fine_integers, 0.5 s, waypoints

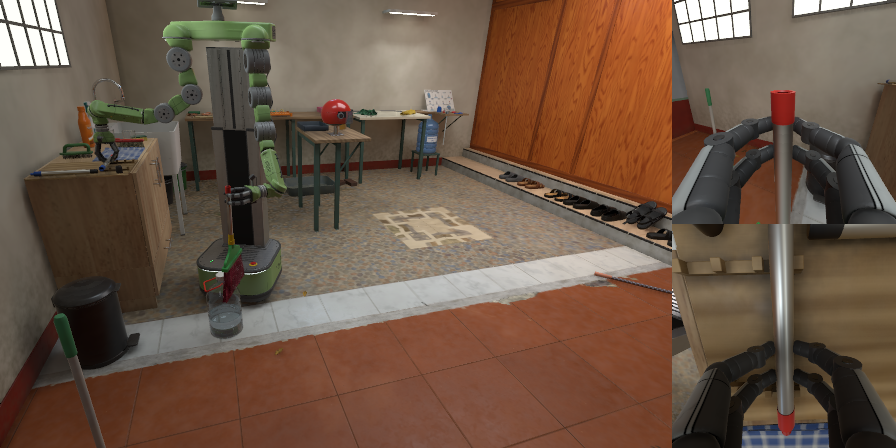R 233 -582 863, 0 0 -100, 40 -92 0, 15, tips 18 -15 146, 18 16 146, -18 16 146, -18 -15 146. L 497 160 786, 71 -71 0, -71 -71 0, 13, tips 18 13 146, 18 -16 145, -18 -15 146, -18 14 146. Base. Camera 2040 807 1347, -92 -9 -39, -11 99 2
23250,-58170,86336,30713,6469,-58,1455,1840,-1472,14591,1842,1583,14611,-1842,1592,14576,-1842,-1470,14620,49692,16012,78578,17576,-7298,17581,1316,1847,1302,14560,1842,-1614,14531,-1842,-1529,14581,-1842,1406,14563,0,0,0

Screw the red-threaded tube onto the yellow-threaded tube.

25524,-54003,91588,31338,7794,1182,29,1840,1038,13213,1842,-2013,12519,-1842,-1917,12515,-1842,2085,12460,49695,15959,78615,17568,-7288,17583,31,1847,-1164,13231,1842,1877,12533,-1842,2088,12511,-1842,-2060,12515,-21,9,3
